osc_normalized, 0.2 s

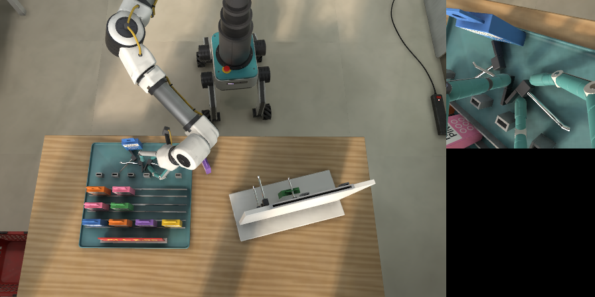R 673 -388 22, -18 -57 -80, 25 76 -60, 28, tips 0 -21 199, 18 10 200, -17 10 200. Base. Camera 997 -165 1139, -30 3 -95, 10 99 0

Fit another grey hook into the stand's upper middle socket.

[0.002, 0.001, -0.001, 0.000, 0.000, 0.000, 0.70, 0.000, 0.013, 0.000, -0.016, -0.007, 0.000, 0.013, -0.010, 0.000, 0.000, 0.000, 0.000]
